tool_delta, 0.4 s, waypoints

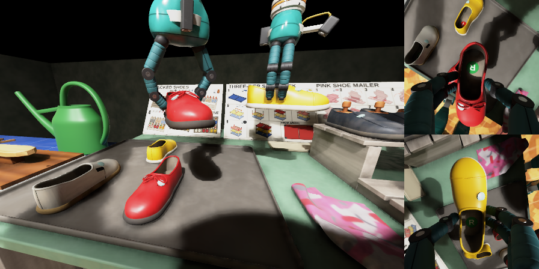R 168 -7 341, -1 100 -1, -45 -1 -89, 45, tips 0 -32 145, 12 31 146, -12 30 147. L -40 7 276, -7 98 20, 94 0 35, 45, tips 0 31 145, 12 -30 146, -12 -32 146. Base. Head 0 15. Camera 204, 0 26 97, 100 0 0

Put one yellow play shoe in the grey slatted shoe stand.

R589428471500500566485t500525492i500480495m500481495 L485612478499500500485t500475492i500520494m500521494
